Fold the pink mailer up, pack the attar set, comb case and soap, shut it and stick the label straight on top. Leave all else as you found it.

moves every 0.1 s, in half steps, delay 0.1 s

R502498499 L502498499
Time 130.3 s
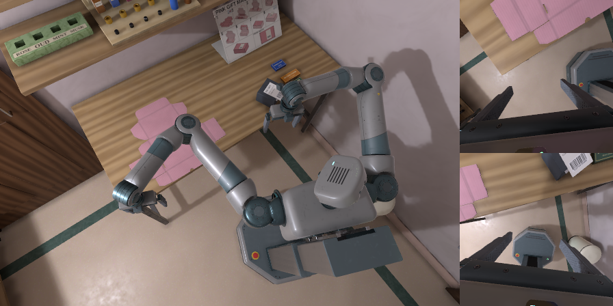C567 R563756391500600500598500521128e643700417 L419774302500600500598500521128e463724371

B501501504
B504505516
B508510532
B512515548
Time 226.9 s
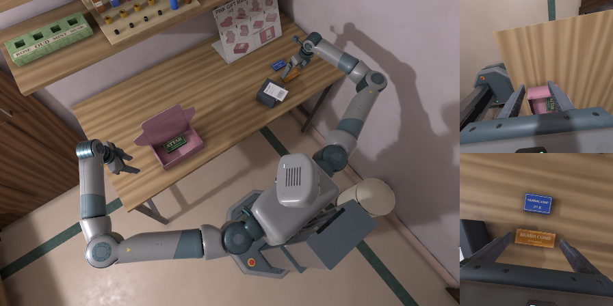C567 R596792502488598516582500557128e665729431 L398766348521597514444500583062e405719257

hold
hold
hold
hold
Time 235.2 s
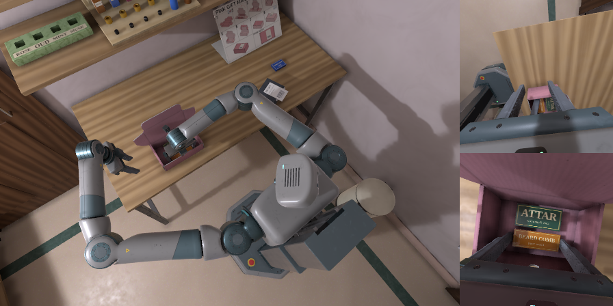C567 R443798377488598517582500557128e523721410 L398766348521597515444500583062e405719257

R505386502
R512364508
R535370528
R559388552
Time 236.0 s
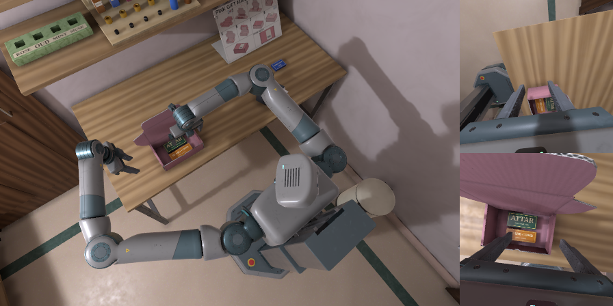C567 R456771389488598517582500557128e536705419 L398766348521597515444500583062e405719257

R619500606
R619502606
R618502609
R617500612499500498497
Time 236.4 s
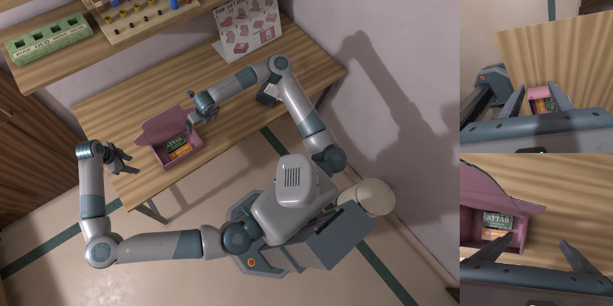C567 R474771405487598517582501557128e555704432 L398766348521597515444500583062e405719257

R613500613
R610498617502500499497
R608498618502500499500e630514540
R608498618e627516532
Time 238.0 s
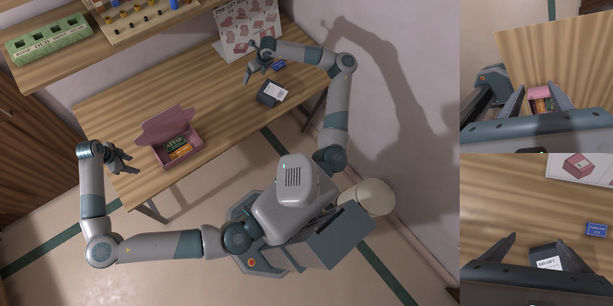C567 R540771476487598517582501558110e629716445 L398766348521597515444500583062e405719257

R608498618
R608498618e538510492
R606498617e531504490
R607500618502500499496
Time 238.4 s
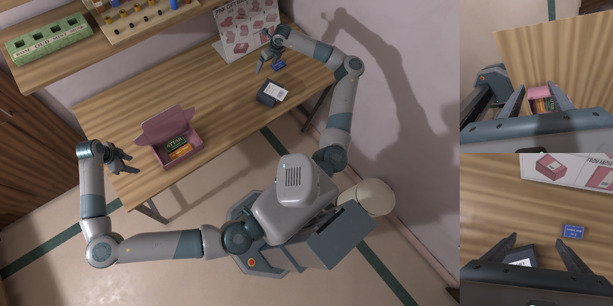C567 R556771495488598517582501558106e638718443 L398766348521597515444500583062e405719257

R606508617
R604518613
R595530602
R581534586
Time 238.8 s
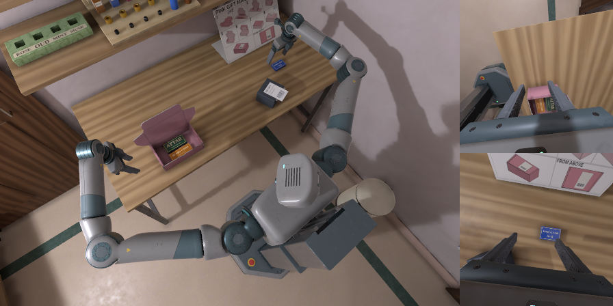C567 R572772512487598516581501558102e641719442 L398766348521597514444500583062e405719257

R555526558502502499500
hold
hold
hold
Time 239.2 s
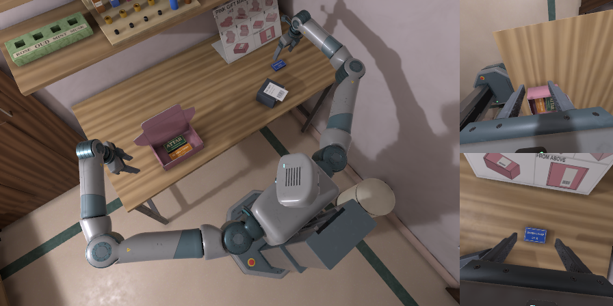C567 R581777522488598517582501558102e640722443 L398766348521597514444500583062e405719257

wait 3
R499498498
hold
R497498497
hold
hold
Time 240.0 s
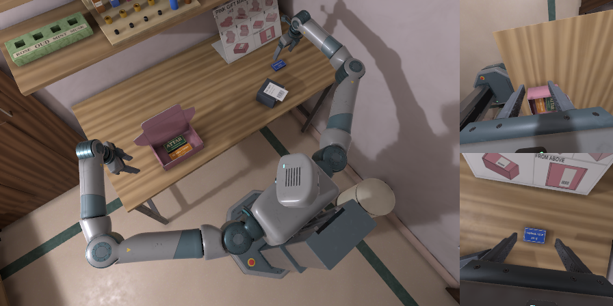C567 R581777522488598517582500557102e640722443 L398766348521597514444500583062e405719257

hold
hold
R498528496500500500496
R495558498
R495592498
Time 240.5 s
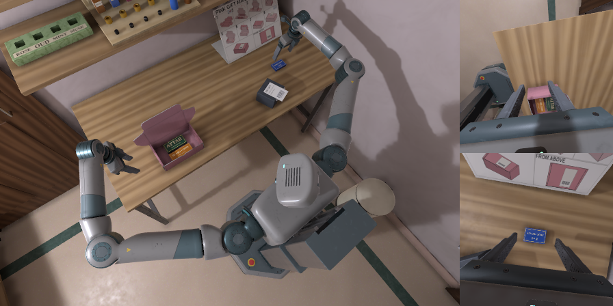C567 R580777522488598517582500557100e640722443 L398766348521597514444500583062e405719257

R497608497
R499600498
R501582497
R501552497
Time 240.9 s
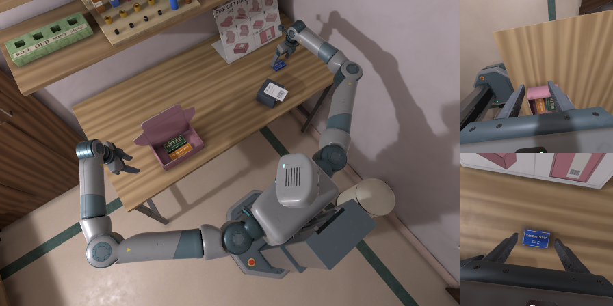C567 R580792522488598517582500557098e641728443 L398766348521597514444500583062e405719257

hold
hold
hold
R499498498
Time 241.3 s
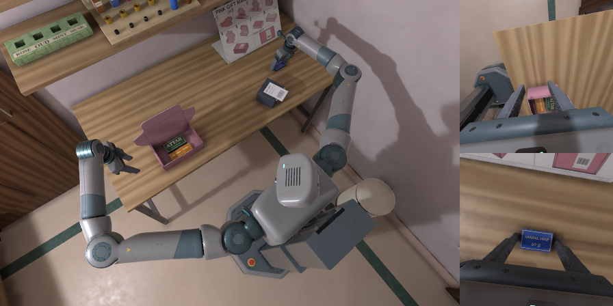C567 R580799522488598517582500557098e641731443 L398766348521597514444500583062e405719257

R499498498500500500476
hold
hold
hold
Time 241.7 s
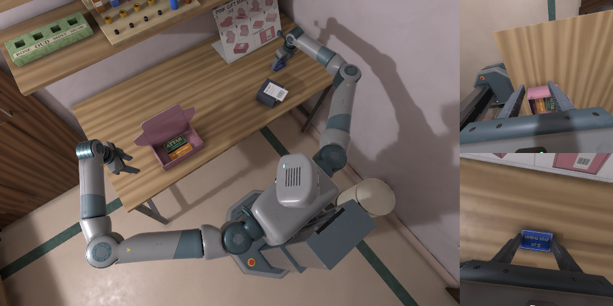C567 R579799522488598517582500557079e641731443 L398766348521597514444500583062e405719257

R501490497
R501474497500500500492
R501454497
R501434497e492468501
R501436497e492470501
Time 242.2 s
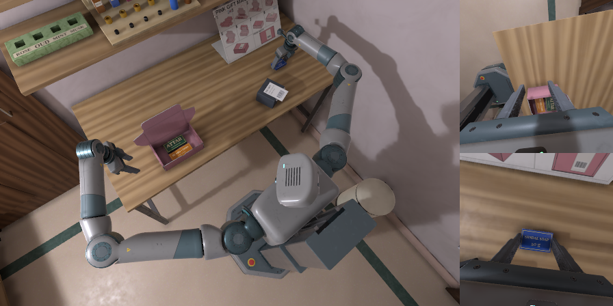C567 R579795522488598517582500557079e641730443 L398766348521597514444500583062e405719257

R502452499
hold
R500490500
hold
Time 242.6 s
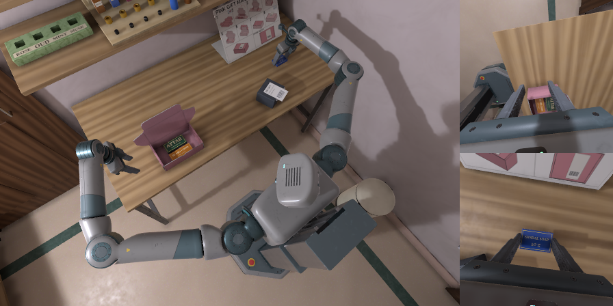C567 R580789522488598517582500557079e641726443 L398766348521597514444500583062e405719257

hold
hold
R500456496
R497418493
R479388474
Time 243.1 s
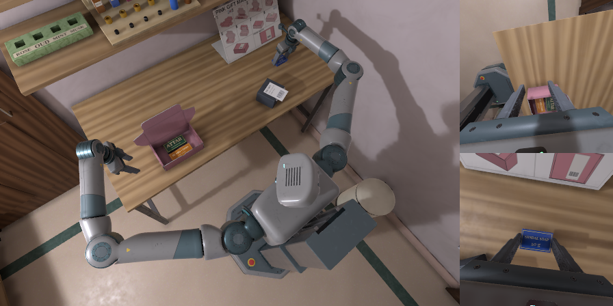C567 R579788522488598517582500557079e640726443 L398766348521597514444500583062e405719257

R457386449
R433416421
R415450400
R405478387
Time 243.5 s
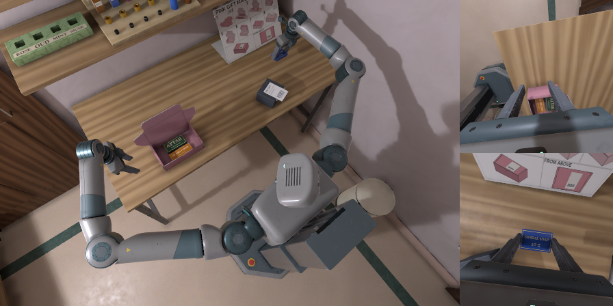C567 R574772516488598518582500557079e640720443 L398766348521597514444500583062e405719257

R398492382e480490505
R396498378e472486506
R395502376
R395504376
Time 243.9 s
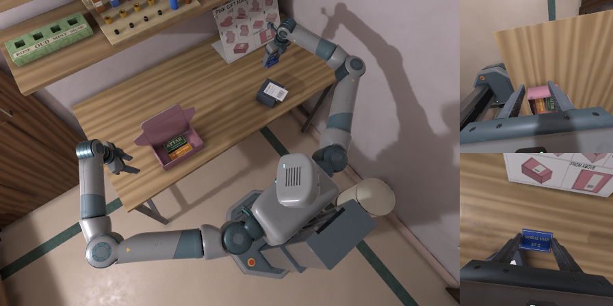C567 R559769499489598518582499557079e638718443 L398766348521597514444500583062e405719257

R396504378
R396502378
R396502378
R396502378e420482512
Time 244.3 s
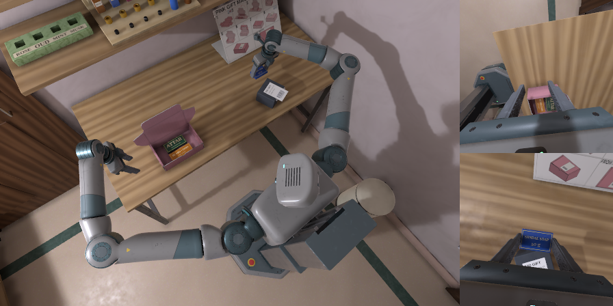C567 R543770481489598518582499557079e631716445 L398766348521597514444500583062e405719257

R396502378
R396502378
R396502378
R396502378
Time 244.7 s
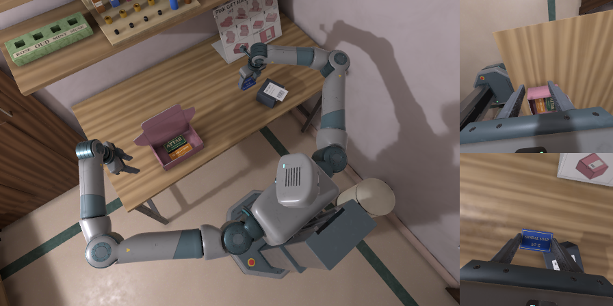C567 R526771463489598518582499557079e619713447 L398766348521597514444500583062e405719257

R397502380e385482498
R397502380e379480491
R397500380
R399500379
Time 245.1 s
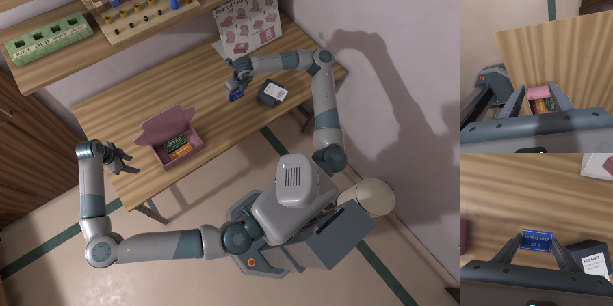C567 R510771445489598517582499557079e601711447 L398766348521597514444500583062e405719257

R397500380
R397502380
R395502381
R391502387e363490450
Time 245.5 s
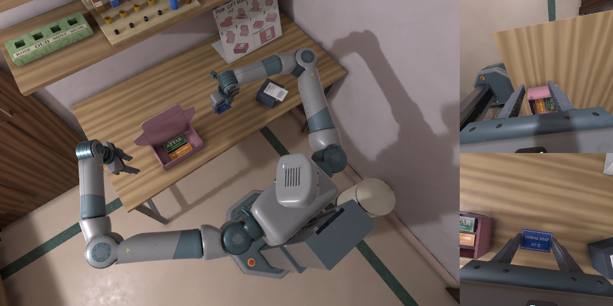C567 R494772427489598517582499557079e581708443 L398766348521597514444500583062e405719257

R386502394e361488440
R378500402e362494433
R373500409e363500426
R370500412
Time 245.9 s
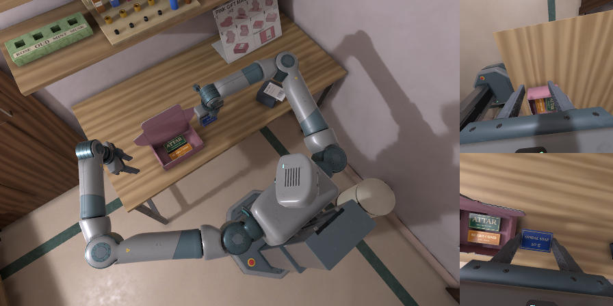C567 R476772410489598517582499557079e560706435 L398766348521597514444500583062e405719257

R369500415
R367500415
R370502416
R385516425
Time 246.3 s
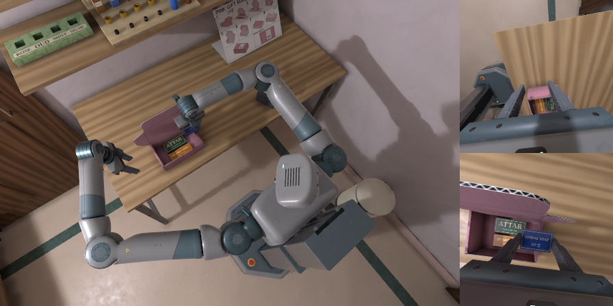C567 R455772397489598517582499557079e540707422 L398766348521597514444500583062e405719257

R406530437
R438530460
hold
hold
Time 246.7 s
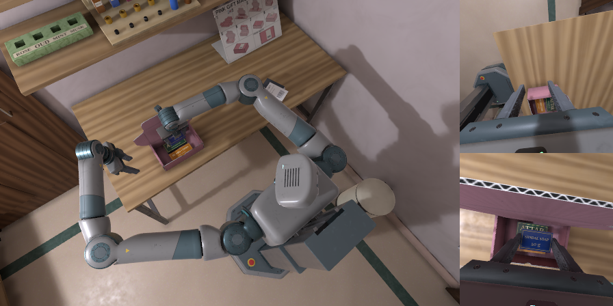C567 R439776387489598517582499557079e525710409 L398766347521597515444500583062e405719257

R499500498
hold
hold
hold
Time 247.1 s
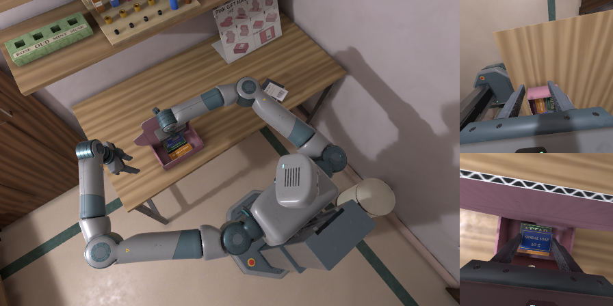C567 R437777386488598517582500557079e524711408 L398766348521597514444500583062e405719257

hold
R504498500
R505498502
hold
hold
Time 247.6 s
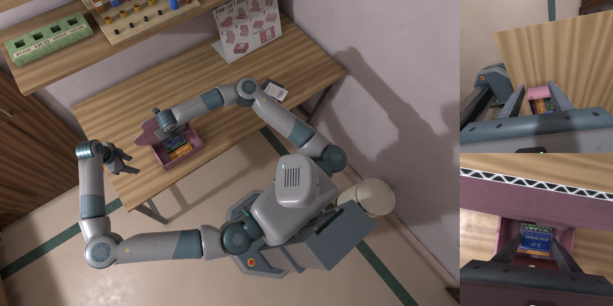C567 R437777386488598517582500557079e524711408 L398766348521597515444500583062e405719257

hold
hold
R497518508
R491540515501502502500
R490566516
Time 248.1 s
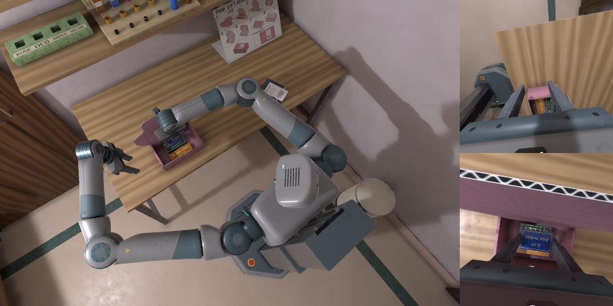C567 R437778387488598517582500557079e524711408 L398766348521597515444500583062e405719257

R492580512
R496578506
R498562505500500500515
R501540502
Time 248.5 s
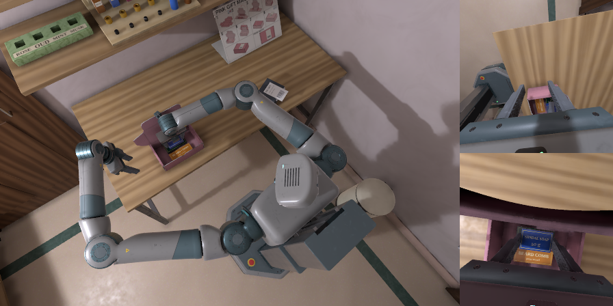C567 R435790389488598517582500557079e523718408 L398766348521597514444500583062e405719257

hold
hold
hold
hold
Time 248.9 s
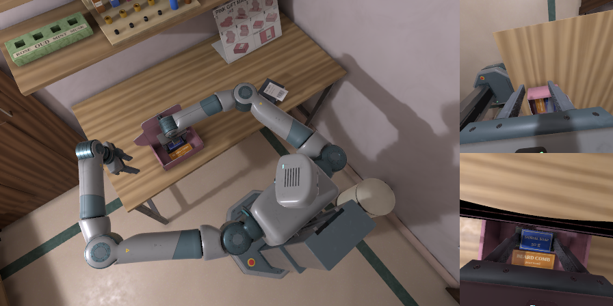C567 R435794389489598517582500557094e522721408 L398766348521597515444500583062e405719257

R504494498
R506464495
R509430491
R514392487
R522374486500502500497
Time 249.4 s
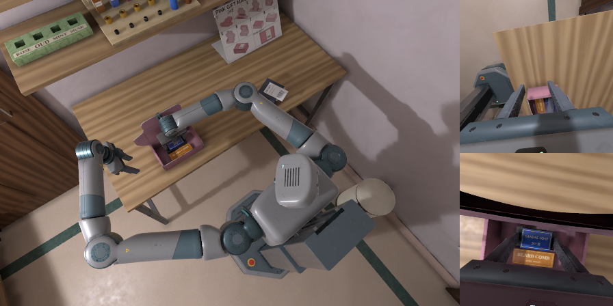C567 R435790389488598517582500557094e523719408 L398766348521597514444500583062e405719257

R537386494496512502500
R554412508494524501497
R568444524490536502500
R574466532489544501500
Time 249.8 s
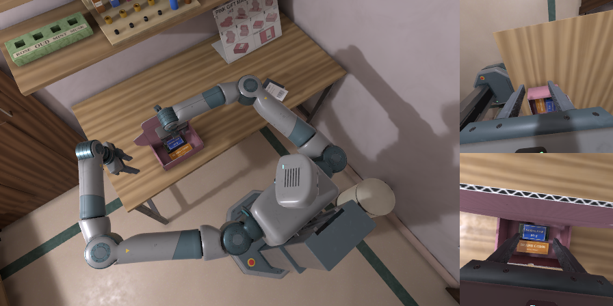C567 R440773387488598517585501553089e526709410 L398766347521597515444500583062e405719257

R577480535487548501500
R577486535487550501495
R577488535487552501500
R578488537487552501497
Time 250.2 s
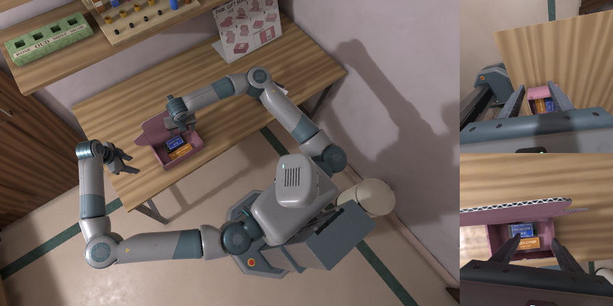C567 R451769392491599513595505531084e535706418 L398766348521597515444500583062e405719257

R578490537487552501500
R578490537487550501497
R577490535486550502500
R576488536486550502497e571496545
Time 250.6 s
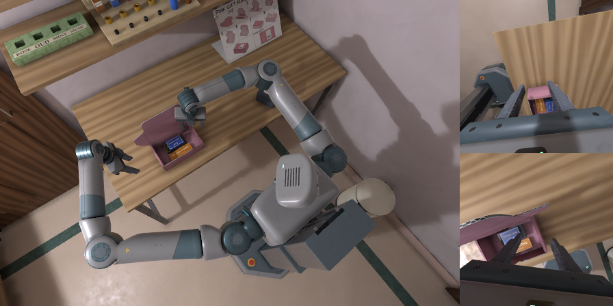C567 R462768398493599509600507503078e545705426 L398766348521597515444500583062e405719257

R576488536486552502500
R576488538487552501497 L505498502500500500504
R576488538487550501500 L524504513
R570488543487550501500 L544512528500500500505
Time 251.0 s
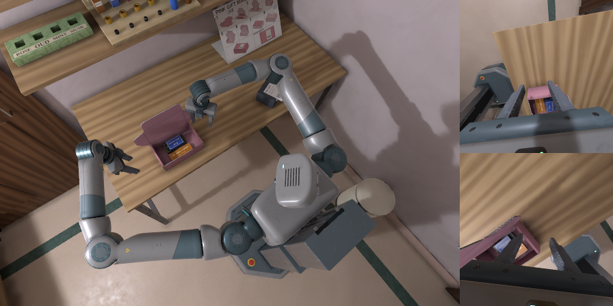C567 R473766403493600504597508476072e557705433 L398766348521597515444500583066e405719257

R549488550487550501500 L567520546
R523486560487550501495 L581526558500498500505
R492486565487550501500 L586536560
R471488566487552501497 L580544556
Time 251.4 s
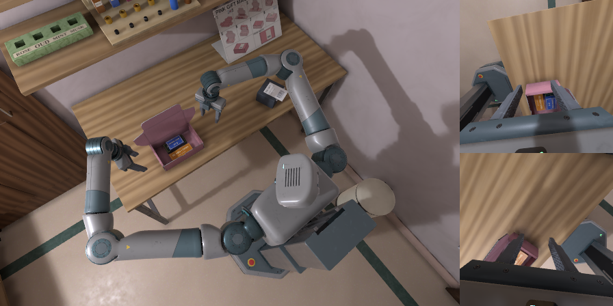C567 R482765411492600499587507451067e568705438 L406769353521597514444500583076e405719261

R456488564487552501500 L563550542
R449490563487550501500 L543550527e497516523
R440490560490544502500 L526538514e499508516
R431490560493538503500 Le500502509
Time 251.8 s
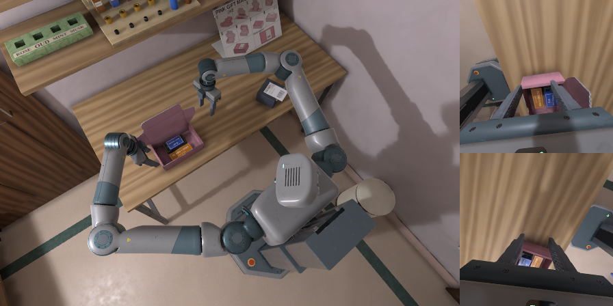C567 R476763421491599494570502429064e566706438 L416776361521597514443500582076e404722266

R425492552495526502500
R427496542
R446498527
hold
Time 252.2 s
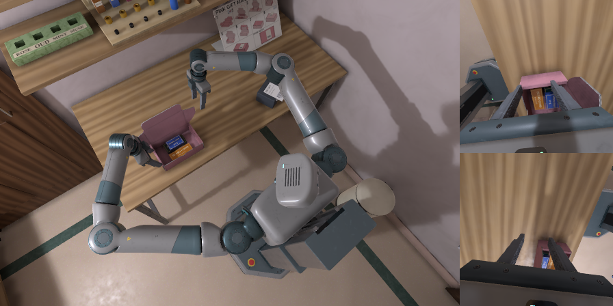C567 R465762429489599491557499418064e557707434 L418779361521597514443500582076e404722267

hold
hold
hold
R502498499
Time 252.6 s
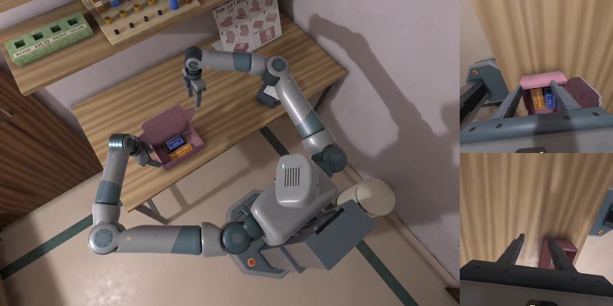C567 R461762431489599492557499418064e553707432 L418779361521597515443500582076e404722267

hold
hold
R504498494501498502500
R507498490 L502500499
L499508498
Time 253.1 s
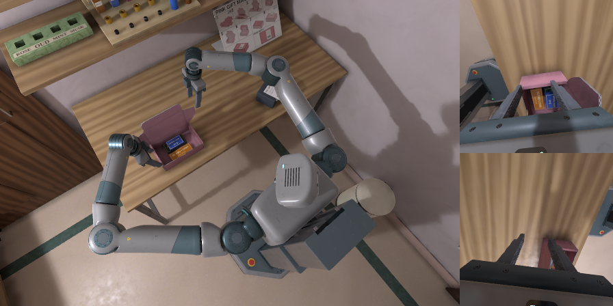C567 R461762431489599492557500418064e553707432 L418779361521597515443500582076e404722267

R504498494 L498520495500498500500
R499498492 L498528495
R493498490 L500530496
R489498485 L501522497
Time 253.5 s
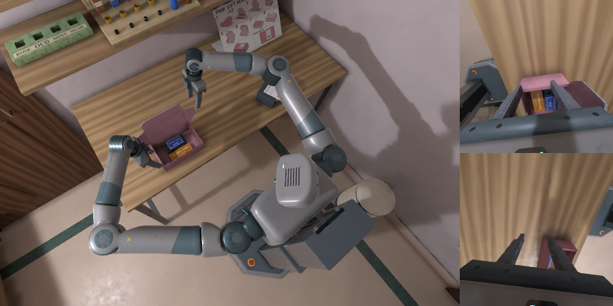C567 R461762430488599492557500418064e554707432 L417782361522597515443500582076e404723266

R491498484
R498500481
R505500478
R510500469
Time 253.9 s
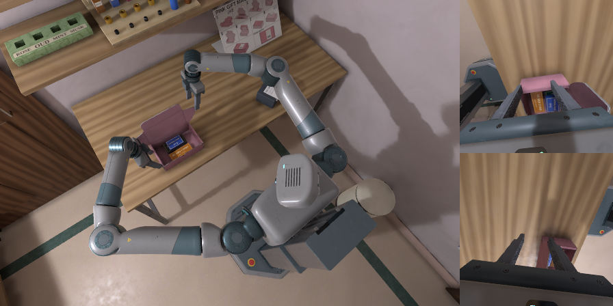C567 R460762427488599492557500418064e552707431 L417783361522596515443500582076e404724265

R513498461
R514498454
R512498449e502490499
R502498446
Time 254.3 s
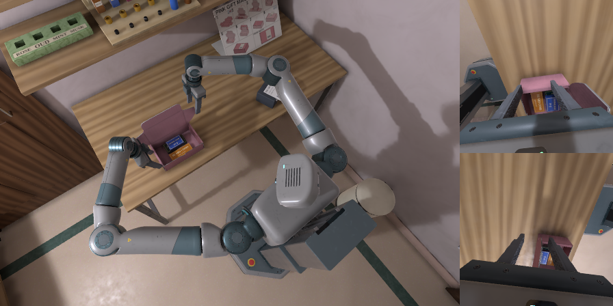C567 R461762421488599493557501418064e554707432 L417783361522596516443500582076e404724265

R495500445
R485500448
R480498452
R472498458
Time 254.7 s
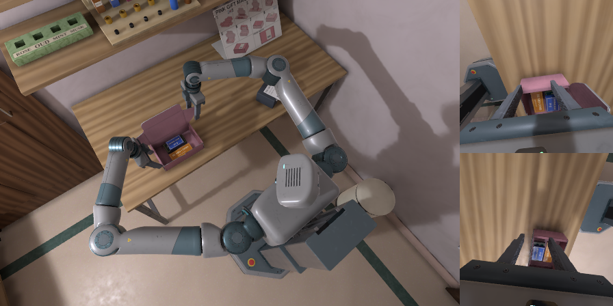C567 R460762413488599492557501418064e552705431 L417783361522596516443500582076e404724265

R466498465
R465498467
R465498466500500500492
R463498471
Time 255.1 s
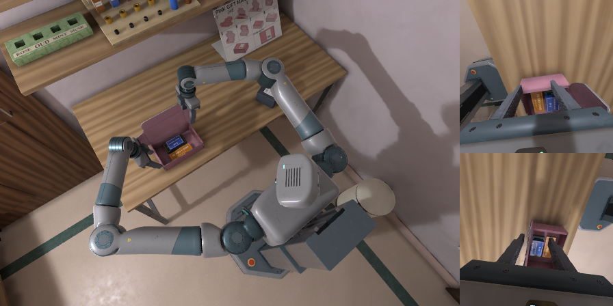C567 R455762408488599492557500418064e547705427 L417783361522596516443500582076e404724265

R459498477500500500480
R458498486
R459500492501500502489
R464500499
